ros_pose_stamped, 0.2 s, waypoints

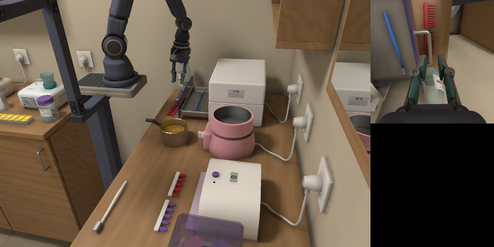R 290 152 127, -15 -1 -99, -99 0 15, 22. Camera 597 -902 568, -22 83 -51, 97 24 -4
pose: {position: {x: 0.2898, y: 0.1518, z: 0.1265}, orientation: {x: 0.704, y: -0.706, z: -0.051, w: 0.055}}
gripper: {position: 0.0217}

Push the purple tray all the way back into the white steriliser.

pose: {position: {x: 0.2498, y: 0.1595, z: 0.1071}, orientation: {x: 0.702, y: -0.703, z: -0.080, w: 0.080}}
